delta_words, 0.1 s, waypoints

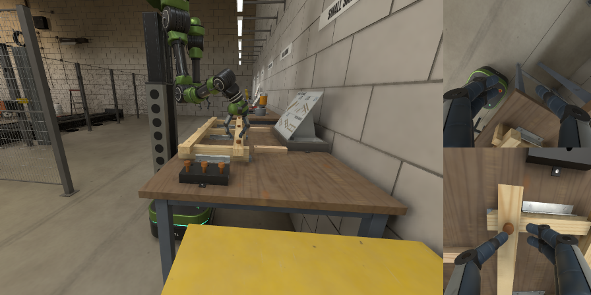R 65 182 815, -7 100 0, -99 -7 -9, 29, tips 0 -23 145, 12 23 147, -12 23 146. L -178 158 1966, 0 100 0, 91 0 41, 60, tips 0 39 146, 12 -38 146, -12 -38 147. Base. Camera 306, 0 29 96, 100 -1 0

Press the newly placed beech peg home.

R left 4 down 10 near 2 tipaway 0 close 1t500500500i500500500m500500500 L right 0 open 1t500500500i500500500m500499500 B500500500
